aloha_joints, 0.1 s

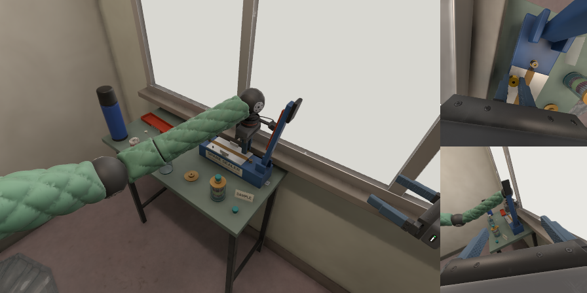R joints -1 27 22 119 -81 67 -47, 655 -392 991, 59 80 -7, 80 -59 -5, 110. L joints 50 9 -46 74 40 -105 118, 893 -8 798, 0 0 -100, -97 24 0, 20. Torso joints 680. Camera 198 -157 1408, 71 26 -65, 36 -93 1
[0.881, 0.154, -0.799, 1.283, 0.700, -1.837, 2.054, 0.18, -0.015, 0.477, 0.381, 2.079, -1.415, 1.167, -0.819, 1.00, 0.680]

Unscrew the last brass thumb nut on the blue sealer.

[0.837, 0.106, -0.698, 1.285, 0.597, -1.881, 2.511, 0.00, -0.016, 0.476, 0.381, 2.079, -1.415, 1.167, -0.820, 1.00, 0.680]
